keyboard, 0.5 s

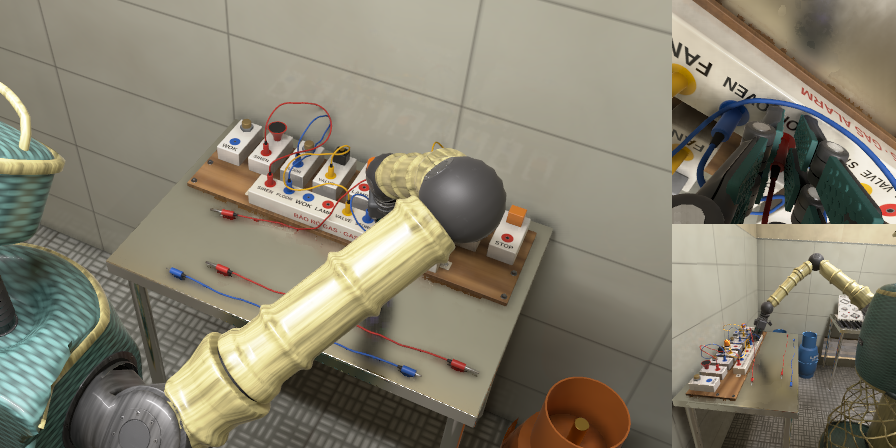R 160 1266 1207, 9 94 33, -99 6 11, 13. Base. Camera 2198, 3 72 69, 100 -4 0

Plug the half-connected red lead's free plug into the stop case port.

> r4 s2 z10
